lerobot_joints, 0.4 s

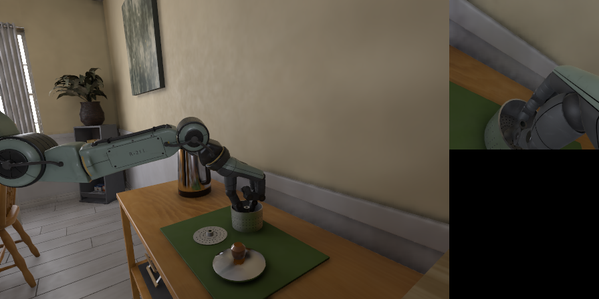R joints 11 38 63 8 -60 -12, 831 -96 58, 8 0 -100, 100 0 8, 2, tips 19 41 148, 21 71 150, 8 52 84, -14 49 75. Torso joints 574. Camera 559 -649 337, 36 92 -18, 93 -37 -5
{"j1.pos": 10.8, "j2.pos": 37.7, "j3.pos": 63.0, "j4.pos": 8.5, "j5.pos": -59.8, "j6.pos": -12.5, "grip.pos": 2, "thumb_x.pos": 19.2, "thumb_y.pos": 40.7, "thumb_z.pos": 148.2, "index_x.pos": 21.3, "index_y.pos": 70.7, "index_z.pos": 150.1, "middle_x.pos": 8.4, "middle_y.pos": 52.3, "middle_z.pos": 84.2, "ring_x.pos": -13.6, "ring_y.pos": 48.5, "ring_z.pos": 74.7, "t1.pos": 574.3}

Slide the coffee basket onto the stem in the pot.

{"j1.pos": 9.7, "j2.pos": 38.6, "j3.pos": 70.5, "j4.pos": 7.9, "j5.pos": -68.5, "j6.pos": -11.0, "grip.pos": 0, "thumb_x.pos": 20.3, "thumb_y.pos": 47.0, "thumb_z.pos": 146.4, "index_x.pos": 22.2, "index_y.pos": 63.7, "index_z.pos": 148.0, "middle_x.pos": 8.4, "middle_y.pos": 52.1, "middle_z.pos": 78.8, "ring_x.pos": -13.6, "ring_y.pos": 49.5, "ring_z.pos": 70.8, "t1.pos": 574.4}
